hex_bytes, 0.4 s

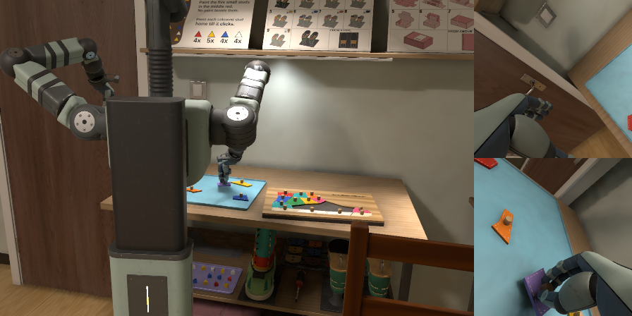R -42 539 1622, 0 100 -1, -48 1 88, 7, tips 12 30 105, 20 50 106, 5 50 105, -9 34 54. L -480 248 1572, 0 100 0, -6 0 -100, 81, tips 13 10 103, 18 -89 104, 3 -89 105, -11 -90 102. Base. Camera 1364, 0 26 96, 100 -2 0

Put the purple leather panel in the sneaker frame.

79D7736E37F37EB85DFFF800800800800800800800800800800800800800800800800800800000800800800800800800800800800800800800800800800
